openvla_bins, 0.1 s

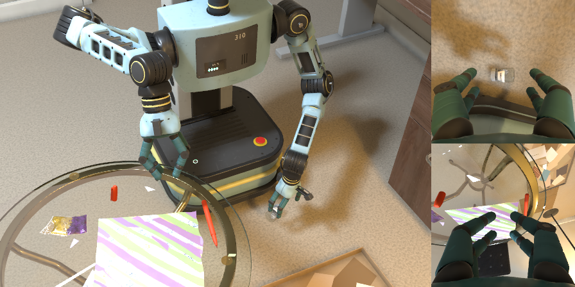R -103 57 1171, 13 95 28, 99 -12 -5, 22, tips 19 -19 131, 19 19 131, -19 19 131, -19 -19 131. L 236 206 1879, -7 67 74, -68 51 -52, 86, tips 19 51 131, 19 -51 131, -19 -51 131, -19 51 131. Camera 1550, 0 -72 -69

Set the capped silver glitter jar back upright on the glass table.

128 128 128 128 128 128 51 128 128 128 128 128 128 128 128 128 128 128 128 127 133 135 128 129 128 197 128 128 128 128 128 128 128 128 128 128 128 128
